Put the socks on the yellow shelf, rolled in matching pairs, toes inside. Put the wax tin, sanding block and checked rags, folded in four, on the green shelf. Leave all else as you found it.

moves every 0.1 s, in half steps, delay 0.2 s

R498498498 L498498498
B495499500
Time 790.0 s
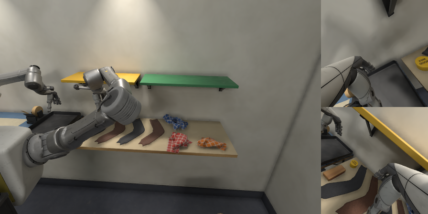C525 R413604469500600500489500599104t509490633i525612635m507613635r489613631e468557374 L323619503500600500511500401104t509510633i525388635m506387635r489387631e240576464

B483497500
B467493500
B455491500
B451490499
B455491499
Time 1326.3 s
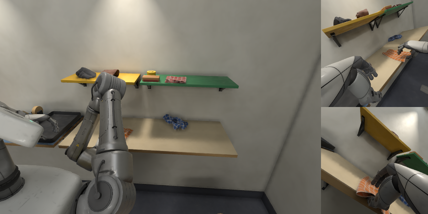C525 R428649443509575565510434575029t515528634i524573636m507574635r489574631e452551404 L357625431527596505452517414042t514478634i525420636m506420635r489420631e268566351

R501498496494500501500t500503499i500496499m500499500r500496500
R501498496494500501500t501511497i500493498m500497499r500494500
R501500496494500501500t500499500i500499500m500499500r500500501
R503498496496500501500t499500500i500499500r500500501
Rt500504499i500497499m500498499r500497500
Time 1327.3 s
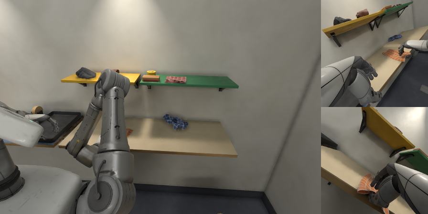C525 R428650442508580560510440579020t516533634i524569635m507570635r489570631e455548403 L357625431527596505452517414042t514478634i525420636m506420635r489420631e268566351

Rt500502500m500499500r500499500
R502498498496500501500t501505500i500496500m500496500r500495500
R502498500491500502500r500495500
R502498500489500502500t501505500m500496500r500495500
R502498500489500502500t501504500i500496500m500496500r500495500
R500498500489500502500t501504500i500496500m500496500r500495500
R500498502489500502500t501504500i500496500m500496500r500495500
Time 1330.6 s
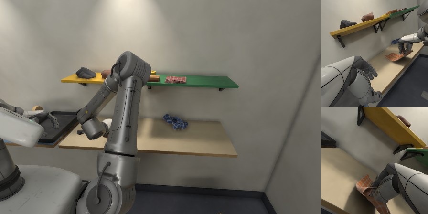C525 R431632448506592538512462592000t517543634i525554636m505552635r489551632e480528387 L360618431532594505459519411042t514478634i525420636m506420635r489420631e268565350

R532442494498502500500t504534482 L519480496499496494500
R540442494498504500500t504534482e547474453 L523480497499496494500
R546440493498504502500t504534483e550478449 L528480496499496494500
R551442492498504502500t504534483 L530480494500496492500
R553442491498504500500t504534483 L530480494500496492500
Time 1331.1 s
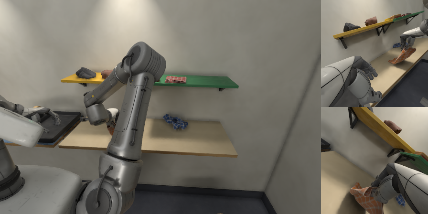C525 R439617448506593535514464592000t517543634i525555636m505552635r489551632e493521375 L364613431538592506464520409042t514478634i525420636m506420635r489420631e269563352

R555446491498506500500t504534483e575508463 L531480496499496494500
R557448490498506500500t504534482e579516466 L533482497499496494500
R561456490500506500500t504534482e576522467 L535484497499496494500
R560460488500506500500t504534482e574526471 L534482495500496492500
R560468488500506500500t504534482 L532482493499496494500
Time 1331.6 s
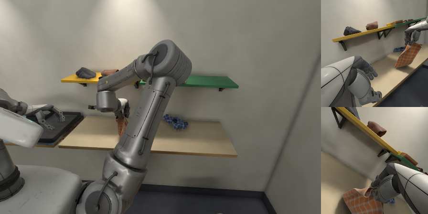C525 R454603446507594533518466592000t517543634i525555636m505552635r489551632e512522363 L373608430544590506469522407042t514478634i525420636m506420635r489420631e272559355

R560474488500506500500t504534483 L532484493499496494500
R558482488500504500500t504534483 L532486494499496494500
R556484487500504500500t504534483e552530474 L531486496499496494500
R558486486500506498500t504534483e554536477 L531486496499498494500
R563490485500506498500t504534482 L534484495499498494500e523474517
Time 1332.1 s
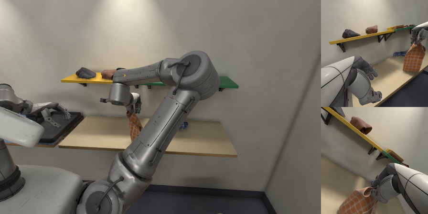C525 R469596443508594533522466591000t517543634i525555636m505552635r489551632e528529354 L381604429549587507474523406042t514478634i525420636m506420635r489420631e276554360

R563490483500506498500t504534482i494477489 L534484495499496496500
R561488480500506498500t504534483 L534484493499496496500
R563490481500506498500t504534482e547544469 L532486493499498494500
R565490481500506498500t504534482i493478489e548550467 L532486494501498494500
R565490481500508498500t504535482m500489494 L534486495501496496500
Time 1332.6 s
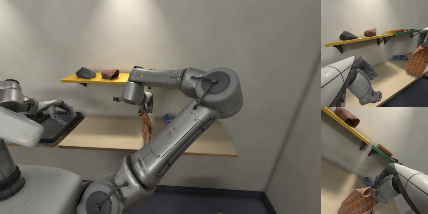C525 R485593439511594533526465590000t517543634i526554636m505552635r489551632e542539345 L390600429553584508477523405042t514478634i525420636m506420635r489420631e281548364

R566490479501508496500t504535482 L534486493499496496500
R566492477501506496500t504534482 L534488493499498494500
R566494477499506496500t504534482 L534488493501498494500
R566494477499506496500t504534482 L534490493501498496500e533472517
R566494477501506496500t504534482 L536490493499496496500
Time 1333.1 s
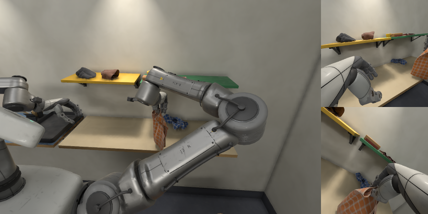C525 R504591434515593533530464588000t517544634i526554636m507552635r489551632e553551333 L399597428557582509481524405042t514478634i525420636m506420635r489420631e288542368

R564494479500508498500t504534482m498489494 L536492493499496496500
R564494479501508496500t504534482 L536492493501498496500
R562494478501506496500t504534482 L534494493501498496500
R562496478501506496500t504535482 L535496491499498496500
R561498480501506496500t504535482 L537496491499496496500
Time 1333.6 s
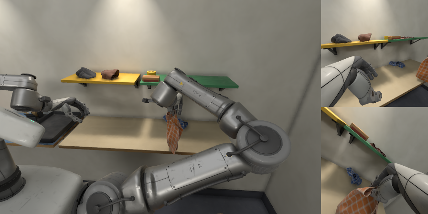C525 R521590429519593532535463586000t517544634i526554636m509553636r489551632e559565323 L410595427560580510484524404042t514478634i525420636m506420635r489420631e297536373

R561498480501506496500t504535482 L538498494501496496500
R564496479501508496500t504535482 L543498491501498496500e546482524
R568498478499508496500t504535482 L545498489501498496500e550482523
R570498478499506496500t504535482 L548498488501498496500e552484525
R570496478501506496500t504535482 L548500488501498496500e553486528
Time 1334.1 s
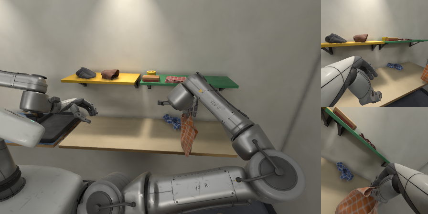C525 R539590424523592531538462584000t517544634i526554636m509553636r489551632e563577314 L421595425562578511487524404042t514478634i525420636m506420635r489420631e308532379

R568496478501508496500t504535482 L548500486499496496500e556486526
R566498477501508496500t504535482 L548498486499496496500e556488524
R562498478501506494500t504535482 L546498487e555490522
R557496479499506494500t504535482 L543498489501498496500e551492519
R551496482499506496500t504535482m497487494 L537500489
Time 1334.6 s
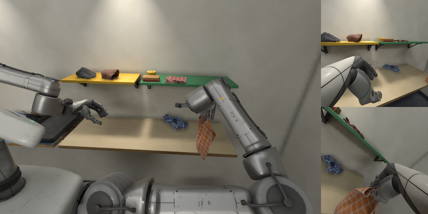C525 R558590418528591529542461582000t517544634i526554636m509553636r489551632e564587307 L434595422564576512491524403042t514478634i525420636m506420635r489420631e322528385

R544498485500506498500t504535482 L533498491500498498500
R535498487500504498500t504535482 L524498491
R525496489t504534483 L516498491500500498500
R509496494500502498500t504534482 L507498495500500498500
Rt504534482
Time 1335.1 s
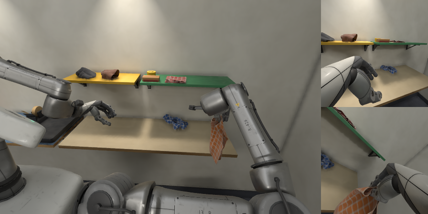C525 R571590415531591528544460580000t518544634i526555636m503550635r489550631e563591304 L444595420565575513493524403042t514478634i525420636m506420635r489420631e331527388

Rt504534482
R498498498t504534482
Rt504534482
Rt504534482
R495496497t504534482 L495498497
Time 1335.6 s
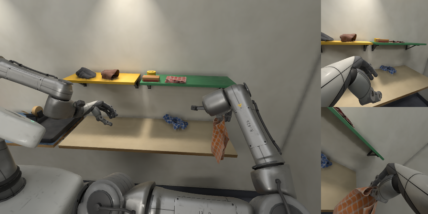C525 R572590415532591528545460580000t518544634i526555636m503550635r489550631e563591303 L444595420566574514493524403042t514478634i525420636m506420635r489420631e332527388

Rt504534482
Rt504534482
Rt504534482
Rt504534482
Rt504534482
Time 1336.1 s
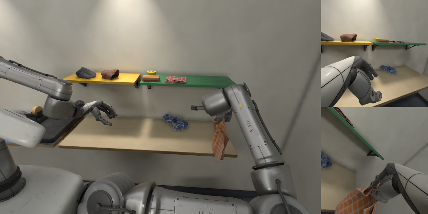C525 R572590414532591528545460580000t518544634i526555636m503550635r489550631e563591303 L444595420566574513493524403042t514478634i525420636m506420635r489420631e331527388

Rt504534482
R496492499t504534482 L496494499
R498484500t504534482e501492504 L496486499e504486501
R498474498t504534482e502482502 L498476498e506474501
R496466497t504534482e500468500 L499466496e505466503
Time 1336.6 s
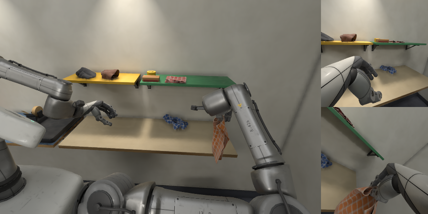C525 R572589415532591528545460580000t518544634i526555636m503550635r489550631e563590304 L444594420566574514493524403042t514478634i525420636m506420635r489420631e331526388

R496460497t504534482e500460500 L498460498e504462503
R496450497t504534482e500452502 L496452499e500458500
R498442498t504534482e499450504 L496444497e498456498
R498444498t504534482e500452502 L498446498e498456498
R498452498t504534482e500456502 L498454498e502458500
